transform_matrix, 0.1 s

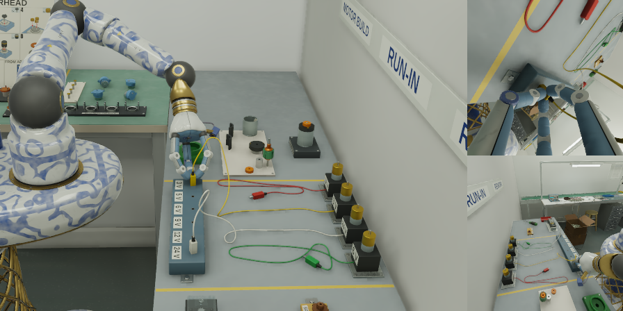R 381 -64 56, -7 -71 -70, -4 -70 72, 5, tips 0 -7 143, 11 4 145, -13 4 145. Base. Camera 87 -1161 734, 30 82 -48, 95 -32 4
matrix: 0.997 -0.035 -0.068 0.381 -0.073 -0.696 -0.714 -0.064 -0.022 0.717 -0.697 0.056; gripper: 0.005; thumb: 0.000 -0.007 0.143; index: 0.011 0.004 0.145; middle: -0.013 0.004 0.145
base: 0.000 0.000 0.000

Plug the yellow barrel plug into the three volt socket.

matrix: 0.997 -0.035 -0.068 0.381 -0.073 -0.694 -0.716 -0.065 -0.023 0.719 -0.695 0.055; gripper: 0.008; thumb: 0.000 -0.009 0.143; index: 0.012 0.005 0.145; middle: -0.014 0.005 0.145
